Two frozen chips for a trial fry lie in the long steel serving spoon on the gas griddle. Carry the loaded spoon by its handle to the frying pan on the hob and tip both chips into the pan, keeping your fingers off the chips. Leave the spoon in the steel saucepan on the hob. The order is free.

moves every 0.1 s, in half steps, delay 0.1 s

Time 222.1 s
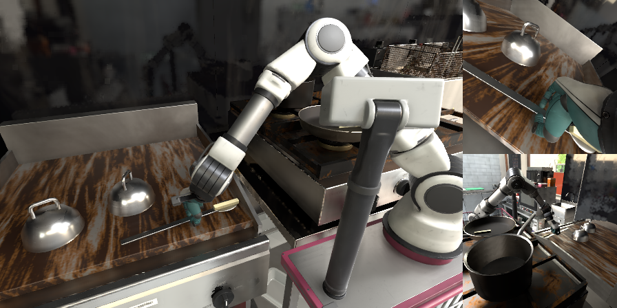C527 R472624391497600498453500588005t518532607i518560608m506544565r490542557e552513407

R502494499497500499500
R502490499496500500500m500501499r500501499
R500484500496500500500
R500476500496502500500
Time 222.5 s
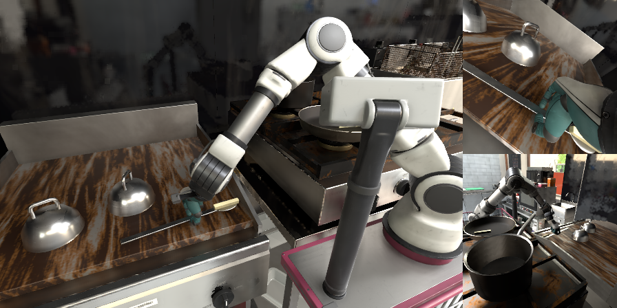C527 R472623390497600496453502588005t518532607i518560608m506544563r490542556e553512408

R500470500497502499500
R499466498497502499500
R497462499497502497500
R498460501
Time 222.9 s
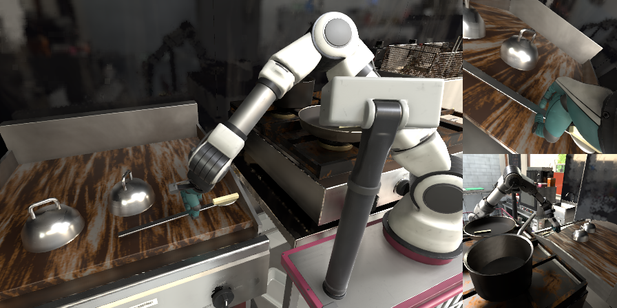C527 R471618390498600493454505589005t518532607i518560608m506545563r490543556e556510408

R498460501499502498500
R498460501499502498500
R499466498499502498500
R500470500499502498500
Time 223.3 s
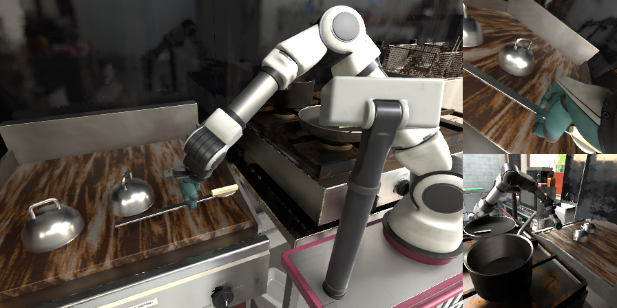C527 R471610391499600492456507589005t518532607i518560608m506545563r490543556e559507408

R500478500
R502488499
R501494497
hold
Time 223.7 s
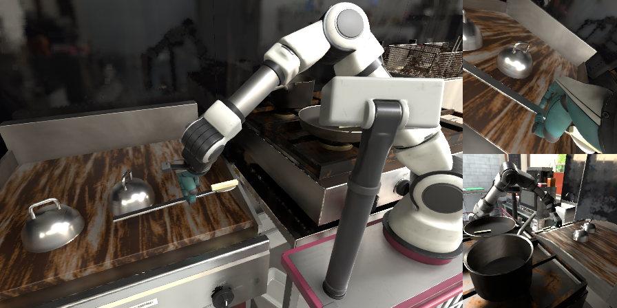C527 R471607391500600492456507590005t518532607i518560608m506545563r490543556e560506407

hold
R504492498
R504488500e506498508
R508478503
R511472506
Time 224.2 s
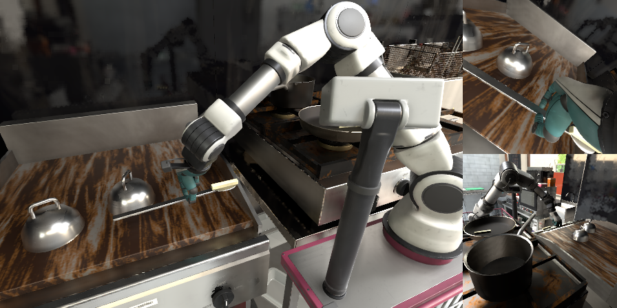C527 R471605391500600492456507590005t518532607i518560608m506545563r490543556e561505408

R515460509
R517452510
R521442513498500501500
R524434516
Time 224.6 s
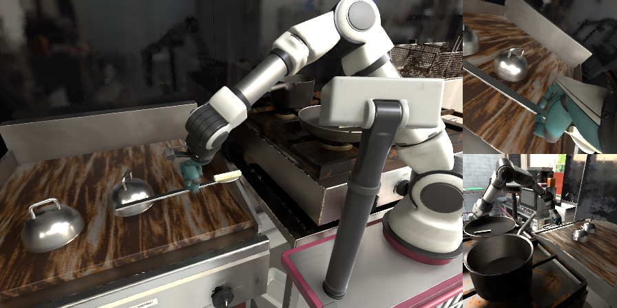C527 R473599393500600492456507590005t518532607i518560608m506545563r490543556e566501408

R530428520
R532428519e556468498
R536428524499502498500
R540432529
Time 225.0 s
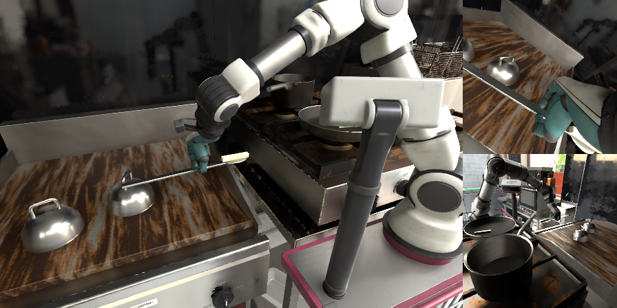C527 R479585397499600491456508590005t518532607i518560608m506545563r490543556e578494407

R543436530500502500500
R546442533500502500500
R551444535500504500500
R554450536
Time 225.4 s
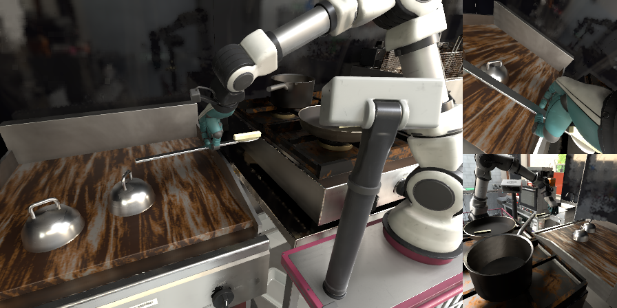C527 R490570405499600490458508590005t518532607i518560608m506545563r490543556e595485401

R557458539500504500500
R561462542
R560466540500504500500
R563472541
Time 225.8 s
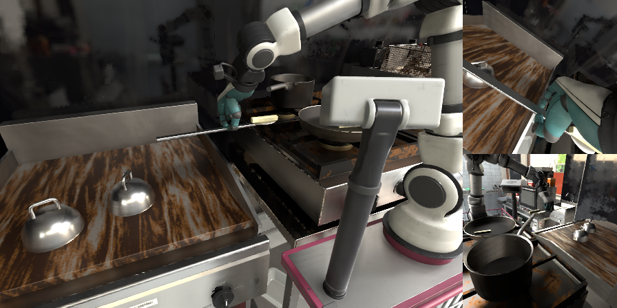C527 R500563412499600490460508591005t518532607i518560609m506545563r490543556e606481392

R565478542
R570480542501502497500
R572484542501504497500
R569488541
